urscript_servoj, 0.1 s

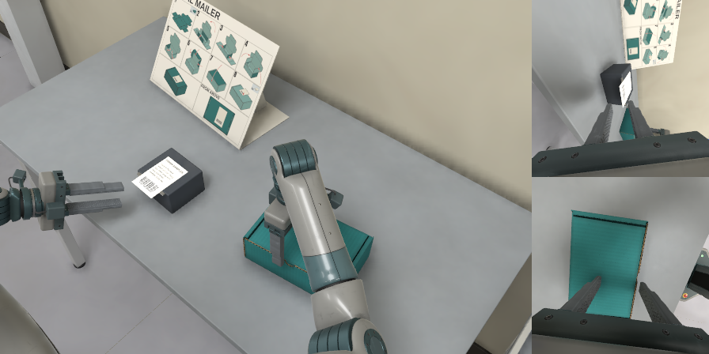R joints 53 5 -54 83 46 -110 141, 619 14 91, 1 0 -100, -99 -11 -1, 88. L joints -42 61 5 120 -24 -1 171, 465 404 94, 85 -39 -35, 38 -2 93, 36. Torso joints 784. Base. Camera 101 -368 1038, 50 43 -75, 65 -76 -1
servoj([0.9172, 0.0852, -0.9439, 1.4550, 0.7962, -1.9203, 2.4614]) # right
rq_move(80) # right
servoj([-0.7360, 1.0595, 0.0840, 2.1018, -0.4275, -0.0194, 2.9832]) # left
rq_move(183) # left
set_torso([0.784])
set_base([0.000, 0.000, 0.0000])

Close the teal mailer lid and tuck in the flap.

servoj([0.9414, 0.0876, -0.9495, 1.4619, 0.8261, -1.9353, 2.4790]) # right
rq_move(79) # right
servoj([-0.6550, 1.0743, 0.0089, 2.0827, -0.4216, -0.0425, 2.9871]) # left
set_base([0.000, 0.000, -0.0001])
